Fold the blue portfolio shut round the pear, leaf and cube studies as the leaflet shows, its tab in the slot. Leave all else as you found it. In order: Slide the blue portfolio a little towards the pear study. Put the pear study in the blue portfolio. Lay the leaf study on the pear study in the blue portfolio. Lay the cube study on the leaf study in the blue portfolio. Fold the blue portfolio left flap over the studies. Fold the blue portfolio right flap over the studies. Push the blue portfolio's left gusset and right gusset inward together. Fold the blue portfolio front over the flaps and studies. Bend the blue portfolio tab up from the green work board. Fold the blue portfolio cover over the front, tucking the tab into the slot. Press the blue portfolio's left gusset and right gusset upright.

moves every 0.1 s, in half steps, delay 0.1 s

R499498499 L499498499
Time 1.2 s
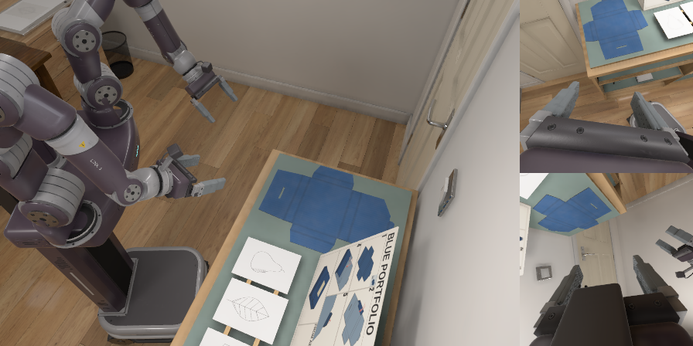C552 R466682395564551557433502574094e398590362 L469704473559573466432522430094e411598477

R499494499 L499492499
R499480499e500482500 L499480499e500482500
R499464499e500464500 L499464499e501466501
R499454499e497456500 L500454500e500456500
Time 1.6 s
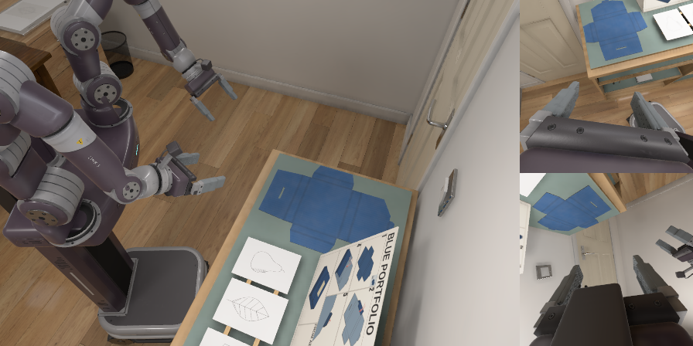C552 R466679395564551557433502574094e398589362 L469701473559573466432521430094e411596476

R499454499e497458500 L499454501e499458499
R497462500e507460499 L497462500e503462503
R497480500e511476500 L499478499e506478503
R500494500
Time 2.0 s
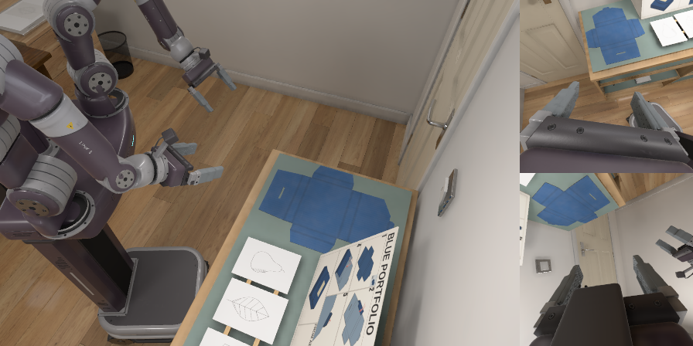C552 R465671395564551557433502574094e398579362 L468692473559573466432522430094e411587476

hold
hold
hold
B500501499
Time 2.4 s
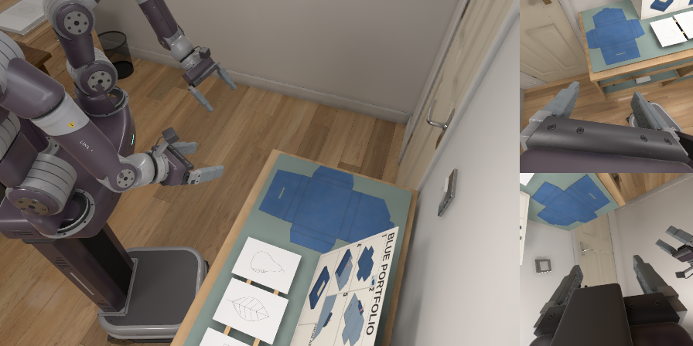C552 R466671395564551557433502574094e399579362 L469692473559573466432521430094e411586477

B503505496
B507514491
B512523484
B517532478
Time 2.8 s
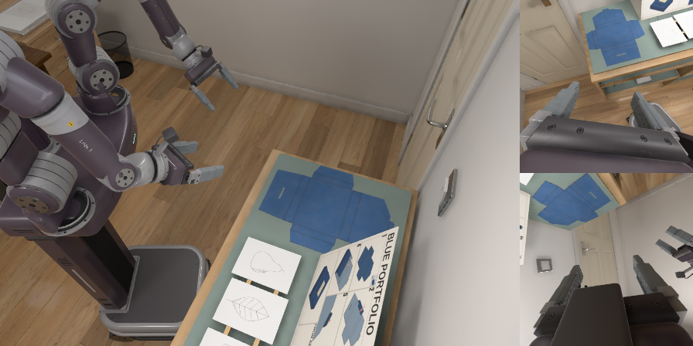C552 R466670395565551556434502575094e399578364 L471692474558573465431522431094e413586479

B522540473
B526546468
B529551464
B531554462
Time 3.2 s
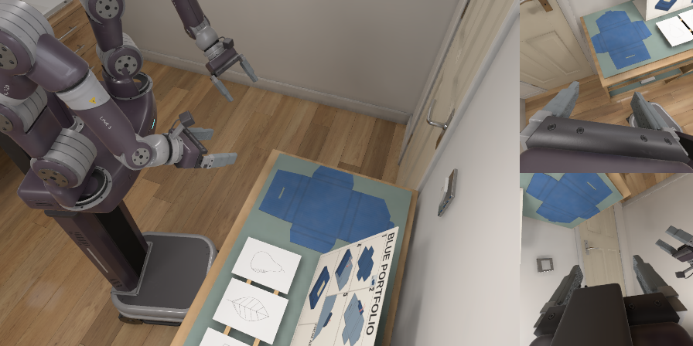C552 R476670406570551550441502581094e405578379 L487692484555573459425522437094e428586492

B532557459
B533558459
L500500500 B533558459
B532556460
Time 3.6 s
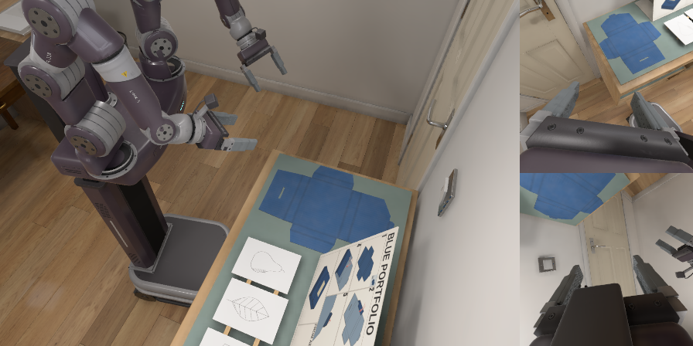C552 R489670418576551541451502587094e415578399 L510692493549573453418522447094e452586508

B529552463
B527548466
B523542470
B519535475
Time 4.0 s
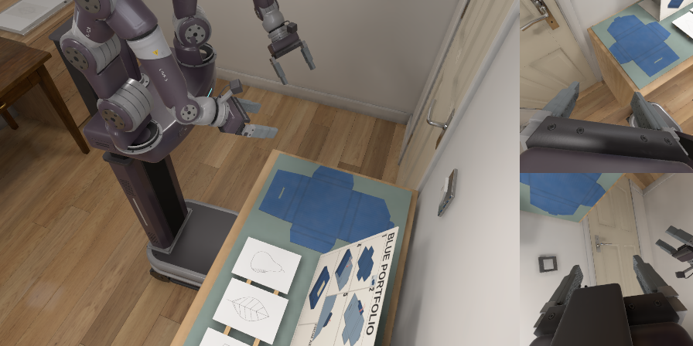C552 R503671427580551532461502592094e427578417 L532692500544573448412521457094e476586521

B515528481
B510519487
B505509494
hold
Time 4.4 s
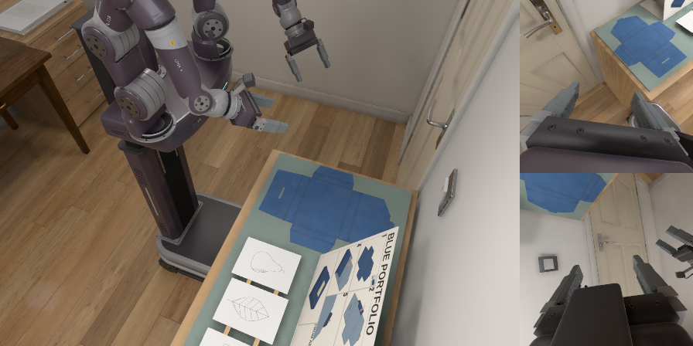C552 R510671431581551528466502594094e434578426 L542693502541573445410521461094e489586527

hold
hold
hold
hold
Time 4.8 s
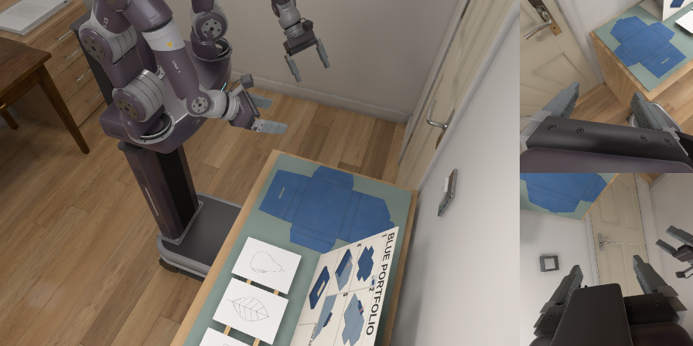C552 R509670430581551528466502594094e435578426 L541692501541573446410522461094e490586527

hold
hold
hold
R510508488528518509460 L517514503519520491460
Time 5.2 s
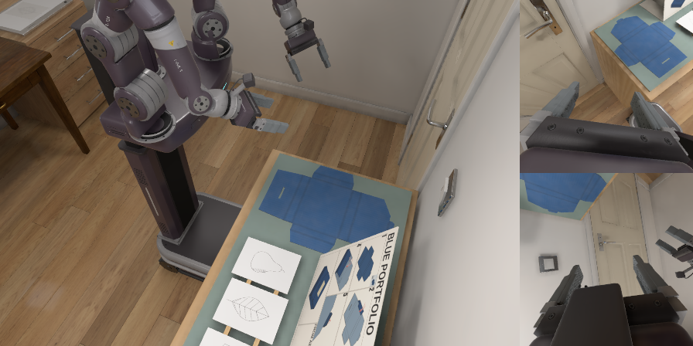C552 R509671431581551528466502594094e435578426 L542692502541573446410521461094e490586527

R525516477555538520460 L537532510537542484460
R533522471564546524460 L537544510546552484460
R533524474564546524460 L522550509548554487460
R528524474564546524462e539514480 L510552507547556489460
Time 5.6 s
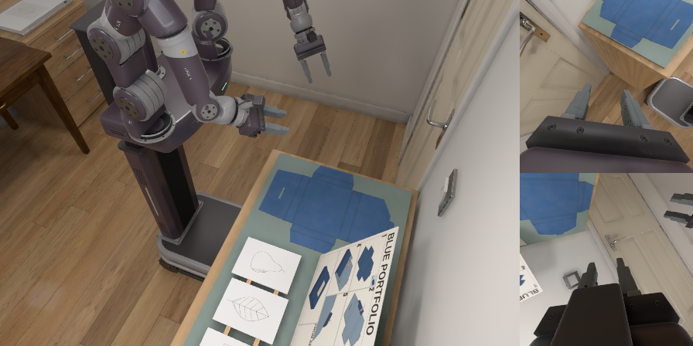C552 R515675426581553526494462592023e442580423 L548700503534583455407537498054e496589526

R523524472563546523500e537516478 L504548507544556489460
R523524472564548522500e540516476 L500546508544556489460
R523526472564548522500e539518477 L503544509543556490469
R522530474564548522500 L505540509543556490500
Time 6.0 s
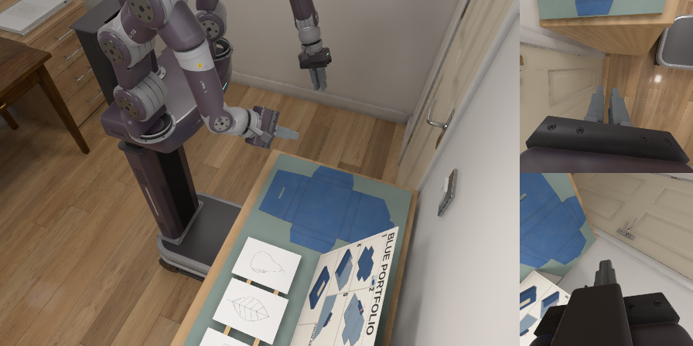C552 R521680421580555524532426560000e451583417 L550711505525593473420536549000e503595521

R523532475564550522500 L507538507541558488500
R521530475563550520500 L507534504540558490500
R518532475563550520500 L510530502537558490500
R518534475563550520500 L513528499537558490500
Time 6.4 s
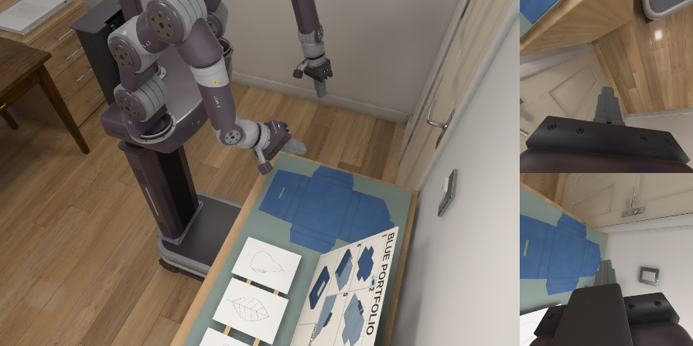C552 R526688415579557522558418503000e460588412 L552720506525596491454520586000e508600516

R516536476562550519500 L514526498536558488500
R516538476562550519500 L517522492536558488500
R515538475562550519500 L517520486534558487500
R513538476562552519500 L518518481534558487500
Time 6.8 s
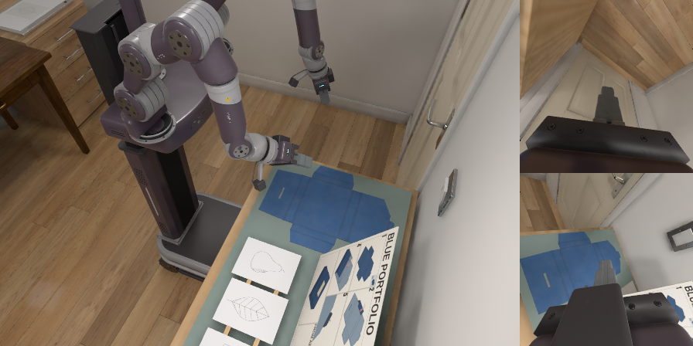C552 R531696410578559520559440446000e467595407 L556726505532595505497496600000e513605509

R512540478562552519500 L518516478534560487500
R510542479563552517500 L518514472532560487500
R508542479563552517500 L519512465530560485500
R508542479560552517500 L518510458530560485500
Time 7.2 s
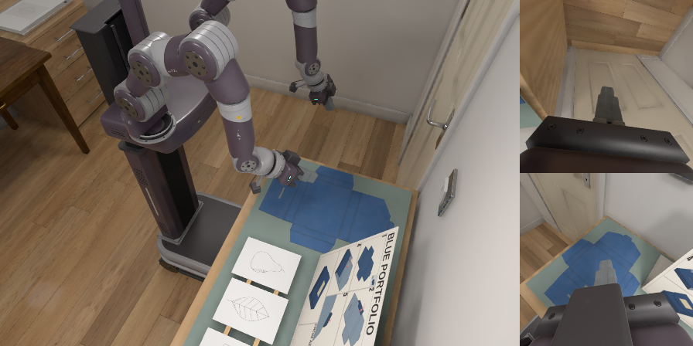C552 R534706405577561518535483408000e474602402 L561730499545589510539470587000e516610501

R506544480560554517500 L514510451530562482500
R505544482560554514500 L511508445529562481500
R505544482560554514500 L509508439526562481500
R502546482560554514500 L505506429527564480500
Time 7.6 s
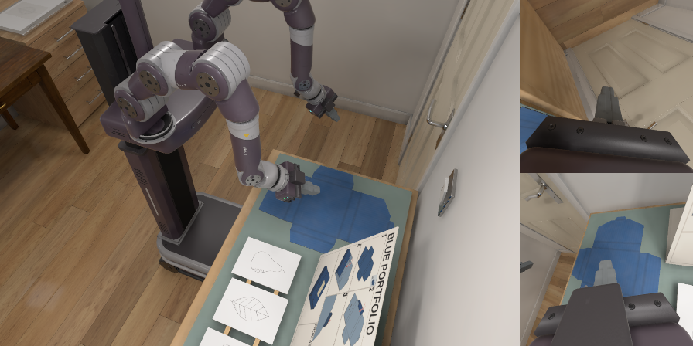C552 R536716400576563516495530405000e479610398 L564732487560580505567447552000e516617492

R500546483559554516500 L498506422526564478500
R499546484559556516500 L491506418525566477500
R498548486560556514500 L483506415522566477500
R496548487559556513500 L474504414518562475500
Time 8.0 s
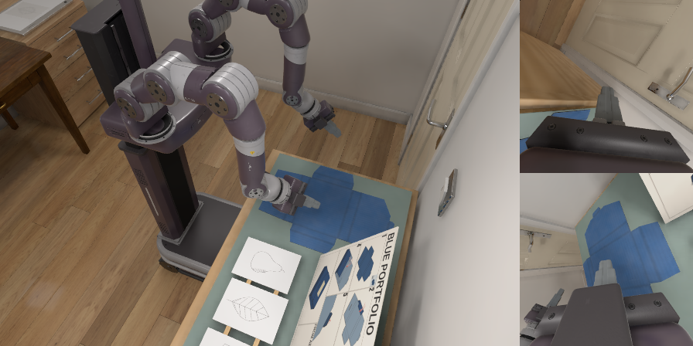C552 R536727396574566514455564438000e483619394 L563734469571569487570429504000e515624484

R496546487553552513500 L471504420513554476500
R497536494532532508500 L480510453509534486500
R497524500e507516496 L492516486e496524498
R497512503501502499500 L499510501
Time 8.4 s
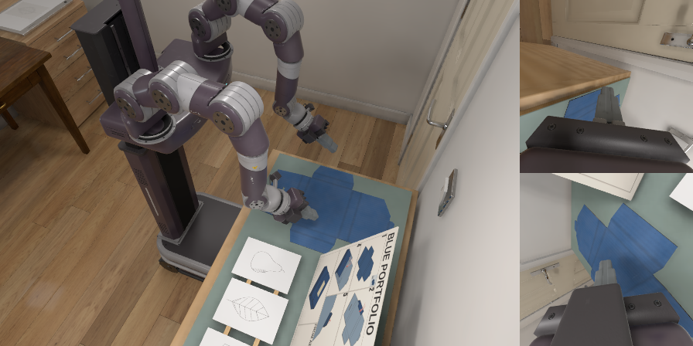C552 R536736394573567513436574477000e485628391 L558736456573562470557421475000e512630477

hold
hold
L499500501
hold
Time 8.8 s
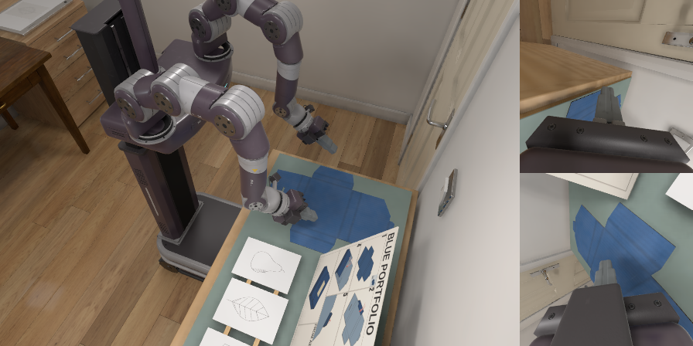C552 R536737394574567512437574477000e486630391 L558737456573562470557421476000e512632478

hold
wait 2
R498496504 L498496504
hold
L497498503
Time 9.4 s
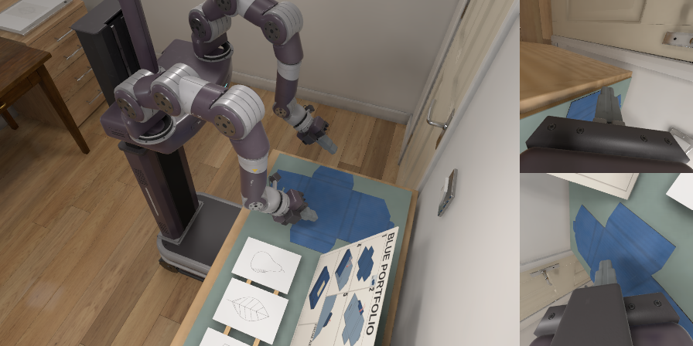C552 R536737394574567512437574477000e486630391 L558737456573562470557421476000e512632478

hold
L499498501
hold
R500514503
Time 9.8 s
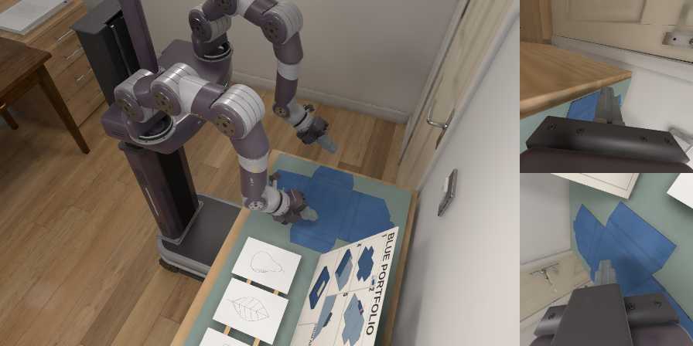C552 R536737394574567512437574477000e486630391 L558737456573562470557421476000e512632478

R503544503499500501500
R501552501
R500538500
R499522501
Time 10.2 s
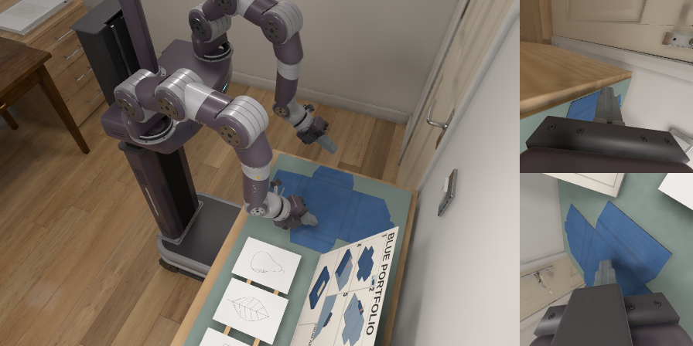C552 R536746395573567512436574477000e487637391 L558737456573562470557421476000e512632478

R497512503
R497508503
hold
R499502501
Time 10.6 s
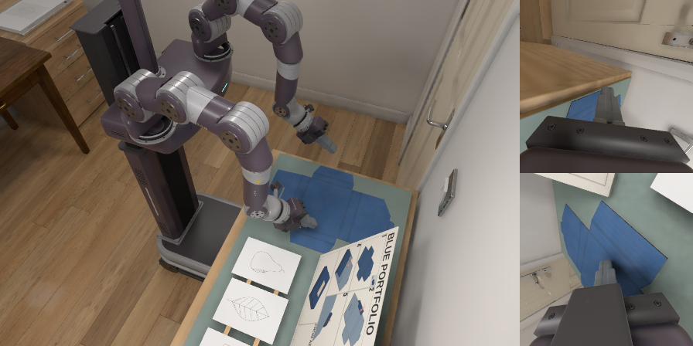C552 R536748395574567512437574477000e488640390 L558737456573562470557421476000e512632478

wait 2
R494502503
R490502504
R479504506
R466504508500500503500
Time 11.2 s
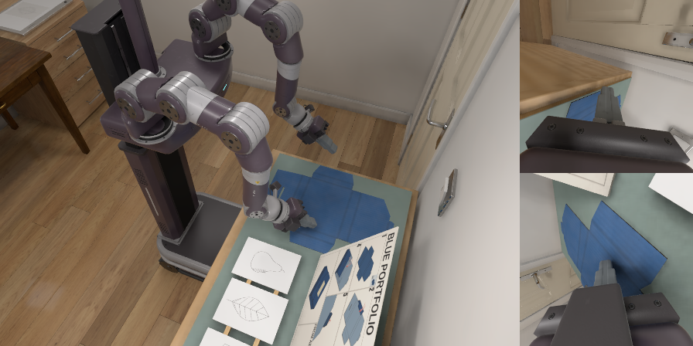C552 R536748395574566512437574477000e488641390 L558737456573562470557421476000e512632478

R455504504
R450504500
R453504497
R463504496
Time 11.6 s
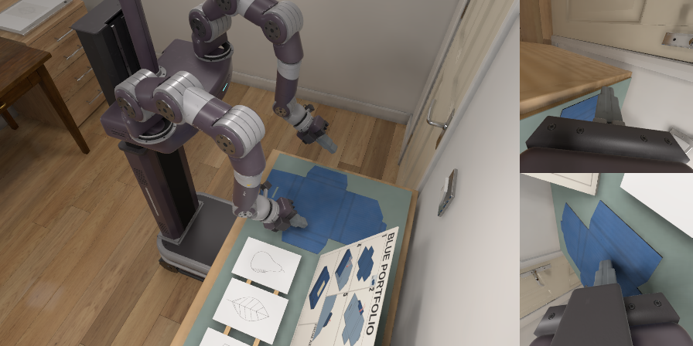C552 R528748395574566512437574477000e485640387 L558737456573562470557421476000e512632478

hold
hold
R493504501
hold
R493500501 L496498501
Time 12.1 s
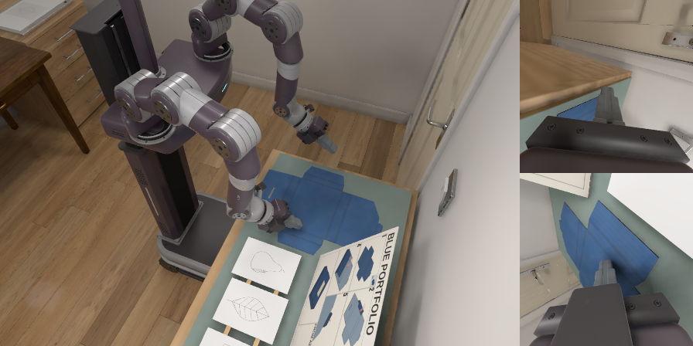C552 R525748394574567512437574477000e483640385 L558737456573562470557421476000e512632478

R496486501 L483498500
R493468501500500500540 L472500499499502499500
R480436497500506494540 L466500499
R463416490500514489529 L467500500500502500500
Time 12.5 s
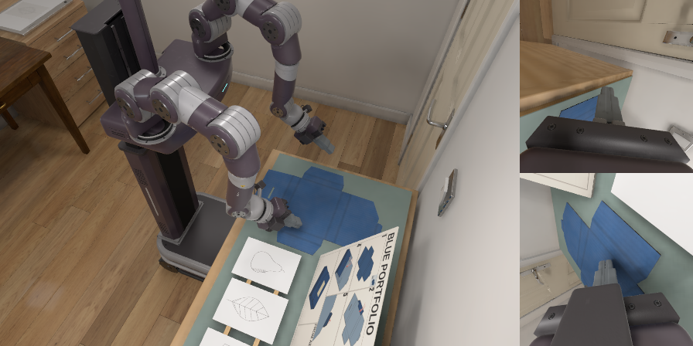C552 R524745394573567512437574477015e483637385 L555737456573561469556421476000e510632477

R440428480502520482500 L480500502500502500500
R422454472502524476500 L493498501
R415476468501526475500
R412486465502526473500
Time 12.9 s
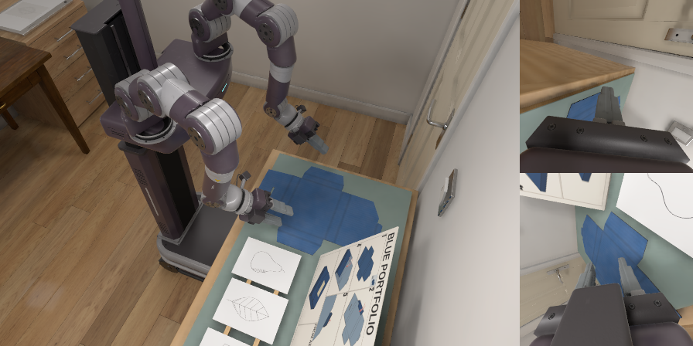C552 R512731390582557502444581486044e473630379 L551737456572561468556421475000e508632475

R410488464502528473500
R409490465502528473500
R406490465502528473500
R408492466501528475500
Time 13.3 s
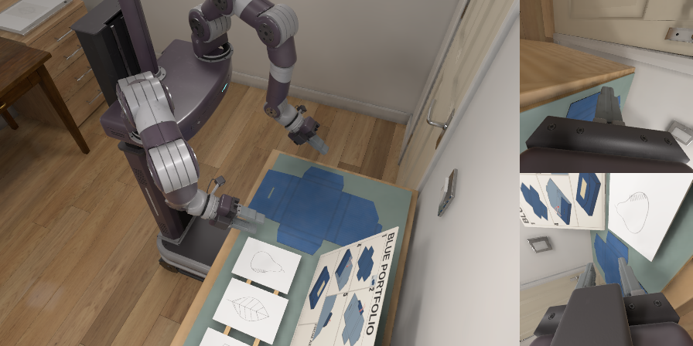C552 R493729381590541485458591498044e451642364 L551737455572561468556421475000e508632475

R419502467501526475500
R432516468502526476500
R467540476502520482500
R499554484500512489500
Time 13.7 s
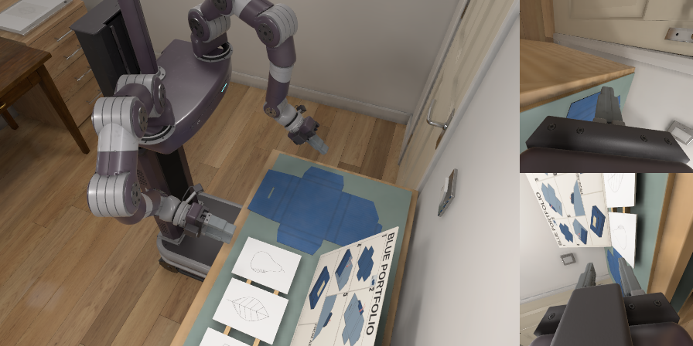C552 R475730374591524467477597506044e420656359 L551737456572561468556421475000e509632475

R509536495
R504512502
hold
L497498503
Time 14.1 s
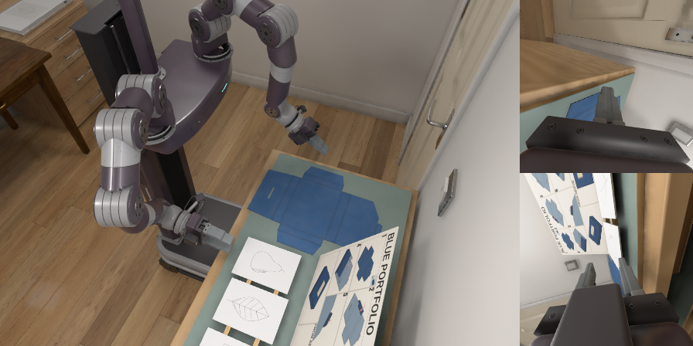C552 R476737371591519463482598507044e421666360 L551737455572561468556421475000e509632475

R499500501
R509516497
R520528495
R530526491500502500500
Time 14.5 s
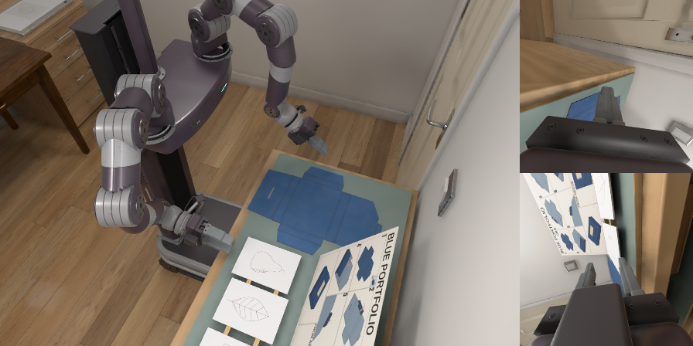C552 R476739371591519463482598507044e422667360 L551737456572561468556421475000e509632475

R536516488
R539508488
R539504486500500500500
R530502488500500500460
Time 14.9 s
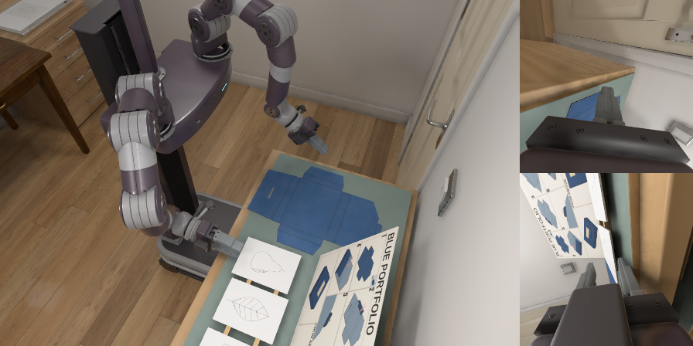C552 R483743369590519462482598508042e435670361 L551737456572561468556421475000e509632475

R519502491500500500460
R507500496500500500471
hold
R496494507499498501500
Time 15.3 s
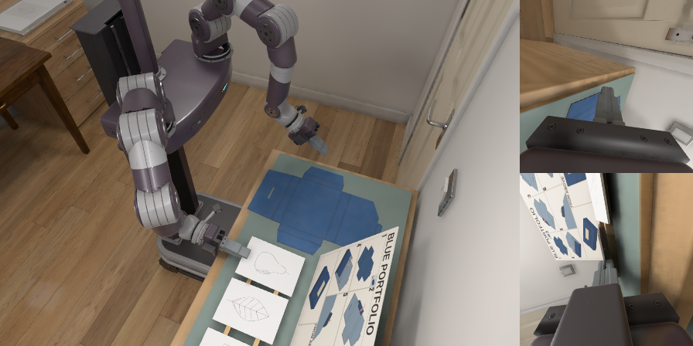C552 R488743366591519462483598507002e440669362 L551737455572561468556421475000e509632475

R501468510500488503500
R508440514500476506500
R515446516498468504500
R519466520499462501500
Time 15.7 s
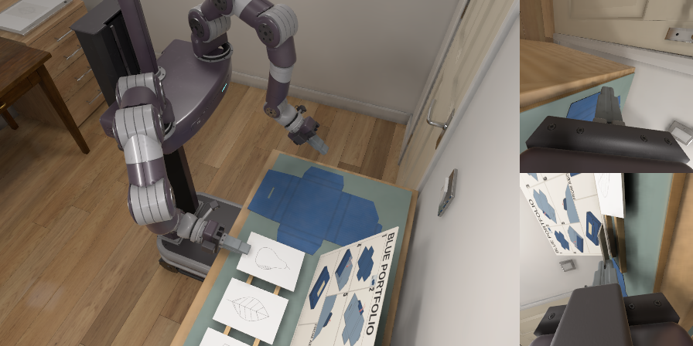C552 R488737368593521470480598505002e439661360 L551737455572561468556421475000e509632475

R521480522500460503500
R521486522498462504500
R521488522497462503500
R519490523497462503500
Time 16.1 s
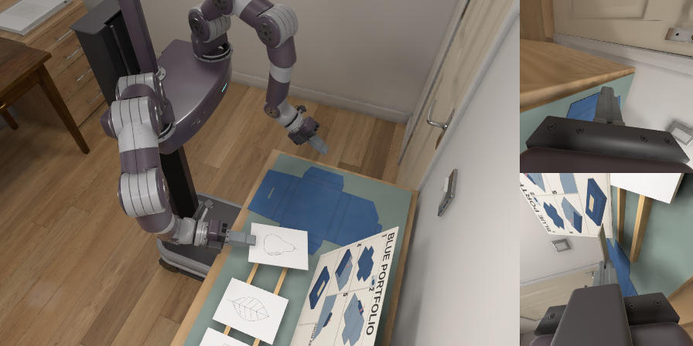C552 R493732372597523497477597499002e439652358 L551737455572561468556421475000e509632475

R519492523498462504500
R522494523498462504500
R526494525498462504500
R526494528498462504500
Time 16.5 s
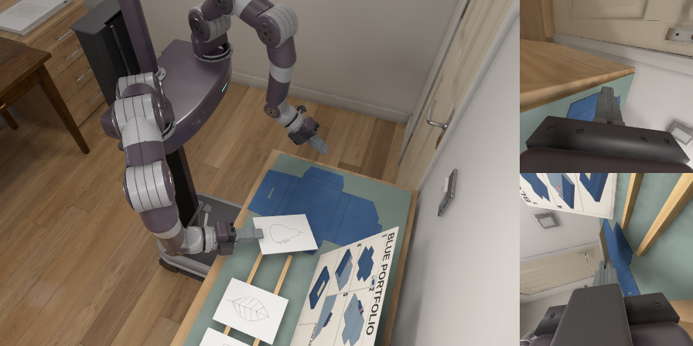C552 R498731376594526524476597491002e443647358 L551737455572561468556421475000e509632475

R529494528497462503500
R533496529497464503500
R537498531498464504500
R543498534498462504500
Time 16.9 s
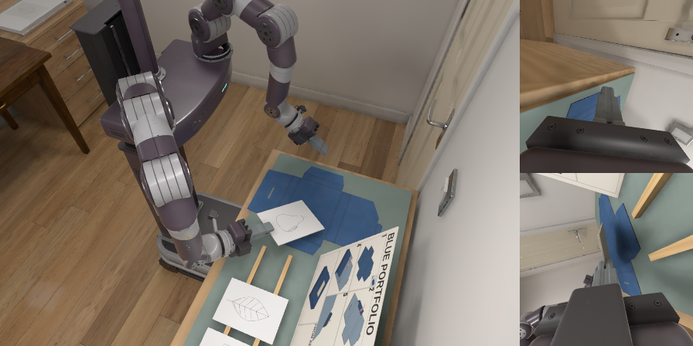C552 R505730382582529549477596482002e452645361 L551737455572561468556421475000e509632475

R551500537498462504500
R557502540500464503500
R561502541499464501500
R562502543497464503500
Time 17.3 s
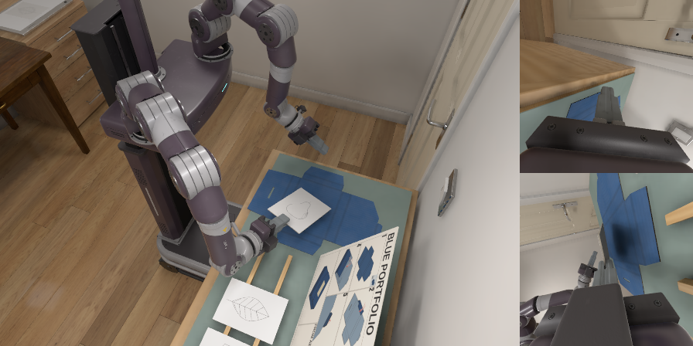C552 R516731390563532570480595476002e466647366 L551737455572561468556421475000e508632475

R564504541498464504500
R561504539500468503500
R536500524499482501500
R510498510499494499500
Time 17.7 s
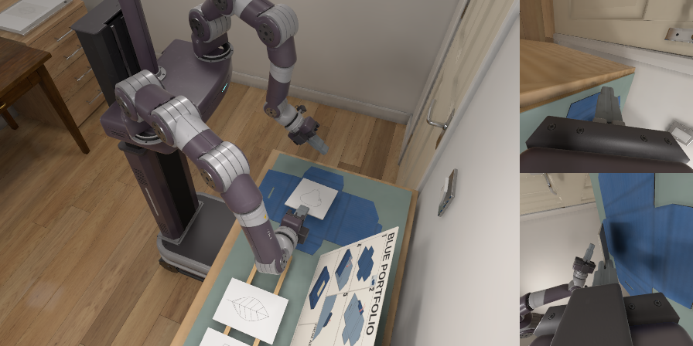C552 R530732398541534585485594470002e478654375 L551737456572561468556421475000e508632475

hold
hold
hold
hold
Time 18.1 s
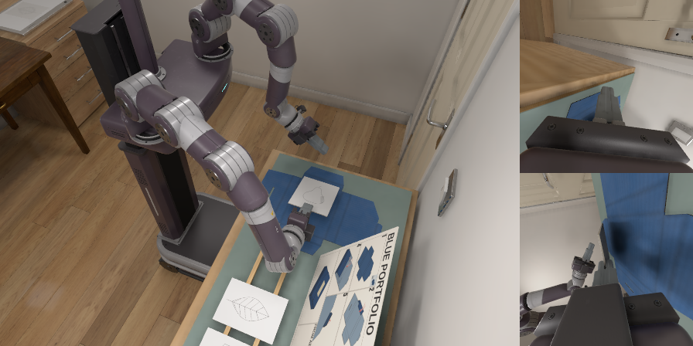C552 R531732399538534586486594469002e480655376 L551737455572561468556421475000e508632475

R499506501
R499516501
R499520501
R499518501500500500524
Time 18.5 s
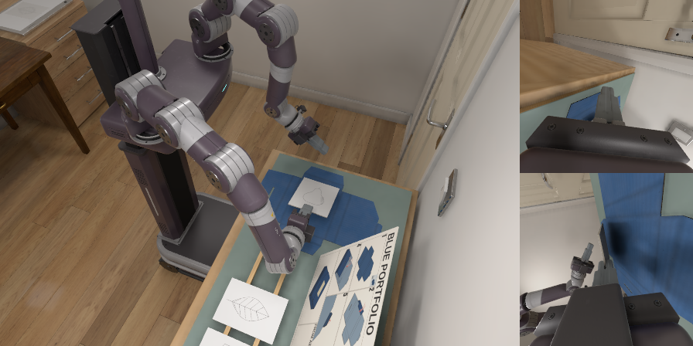C552 R531734399538534586486594469002e479657376 L551737456572561468556421475000e508632475

R497512503
hold
hold
R499500501499502501500
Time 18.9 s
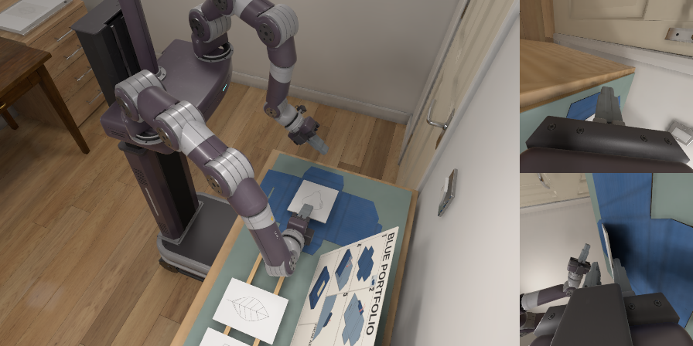C552 R531737399538534586486594469026e479661376 L551737455572561468556421475000e508632475

R497508497489500505500
R495516494477500511500
R495520494473500512500
R495522494471500513500
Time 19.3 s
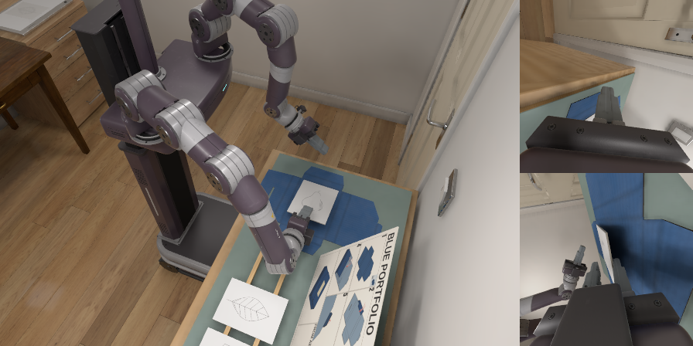C552 R531739398537543582482590461026e480657377 L551737455572561468556421475000e508632475

R493522493471500513500
R493520490473500512500
R492510486483498508500
R491500484
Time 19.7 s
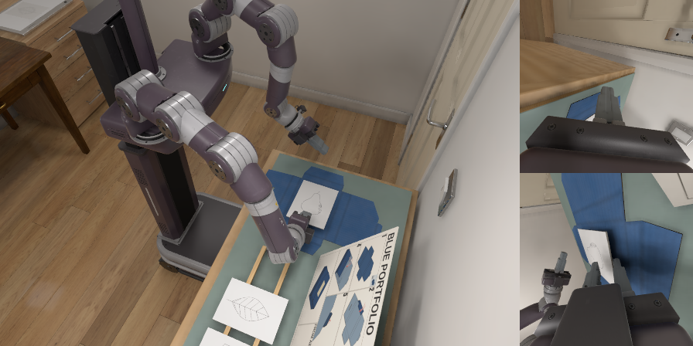C552 R529745396532562572474579444026e482650379 L551737456572561468556421475000e508632475

R489498483
R489492480499502499518
R487458477502514496500
R481430471503526492500
